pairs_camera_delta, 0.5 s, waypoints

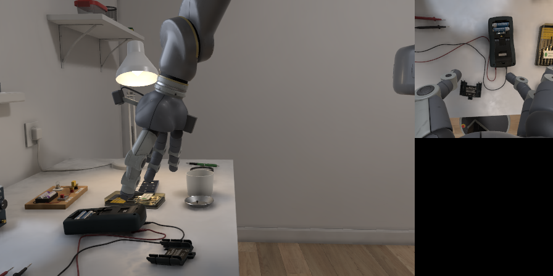R -129 80 708, -33 93 17, 17 -12 98, 96, tips 0 -61 176, 30 124 158, 0 59 178, -30 125 157. Camera 313, 0 -99 -15

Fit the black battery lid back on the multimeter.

position x=+65 y=+21 z=-50 rotation rx=+2.2 ry=+2.3 rz=+4.2 grip=+1 thumb thumb_x=+0 thumb_y=+0 thumb_z=+0 index index_x=+0 index_y=+1 index_z=-1 middle middle_x=+0 middle_y=+0 middle_z=+0 ring ring_x=+0 ring_y=-1 ring_z=+0
